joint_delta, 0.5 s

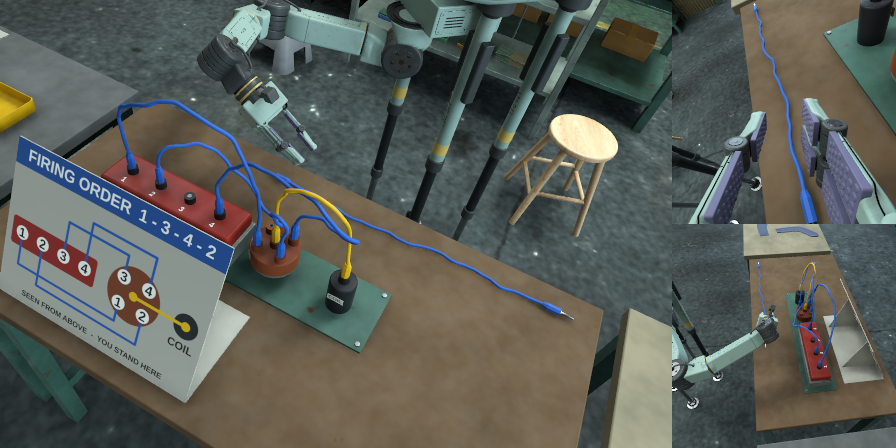R joints 30 95 -76 91 -33 80 -45, 616 300 1000, -53 64 -55, 84 44 -30, 33. Torso joints 591. Base. Camera 940 1063 1742, -33 -56 -76, -92 36 13

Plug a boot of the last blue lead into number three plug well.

R451596459490368621406500 B500500500
